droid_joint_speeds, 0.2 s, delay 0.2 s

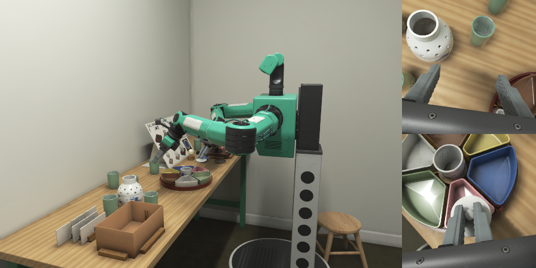R joints 84 19 -96 127 -133 69 65, 435 96 112, 38 47 -80, 77 -63 0, 13. L joints 99 86 -96 128 -116 68 53, 529 434 189, 58 7 -81, 12 -99 0, 78. Torso joints 584. Base. Camera -59 1612 559, 30 -93 -20, -95 -31 -1

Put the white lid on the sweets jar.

[0.06, -0.45, 0.04, -0.59, 0.13, -0.04, -0.01, 1.00, 0.00, 0.00, 0.00, 0.00, 0.00, 0.01, 0.00, 0.29, -0.001, 0.000, 0.000, 0.00]
